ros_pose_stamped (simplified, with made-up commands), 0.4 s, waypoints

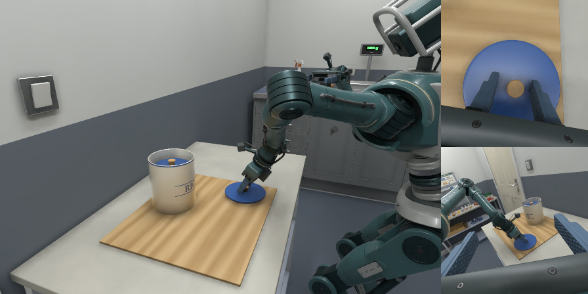R 401 -84 375, 11 99 -7, 99 -12 -6, 110. L 421 327 37, 48 8 -88, 17 -99 1, 45. Base. Camera -101 1012 505, 64 -69 -35, -73 -68 0
right_pose: {position: {x: 0.4010, y: -0.0844, z: 0.3746}, orientation: {x: -0.560, y: -0.470, z: -0.495, w: 0.469}}
right_gripper: {position: 0.1100}
left_pose: {position: {x: 0.4206, y: 0.3270, z: 0.0374}, orientation: {x: -0.965, y: -0.082, z: -0.248, w: 0.018}}
left_gripper: {position: 0.0447}
base: {forward: 0.0000, left: 0.0000, turn_left: 0.000}

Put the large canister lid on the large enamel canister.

left_pose: {position: {x: 0.4205, y: 0.3270, z: 0.0364}, orientation: {x: -0.965, y: -0.082, z: -0.248, w: 0.018}}
left_gripper: {position: 0.0024}
